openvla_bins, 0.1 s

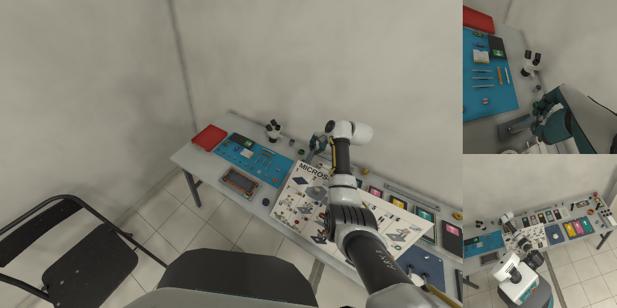R 386 -19 781, 0 64 76, -17 -75 64, 12, tips 15 32 124, 24 58 126, 6 60 125, -10 42 56, -22 41 52. Base. Camera 783, 0 -65 -76

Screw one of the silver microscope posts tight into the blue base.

136 133 121 128 119 117 0 128 128 128 128 128 128 128 128 128 128 128 128 128 129 127 128 128 128
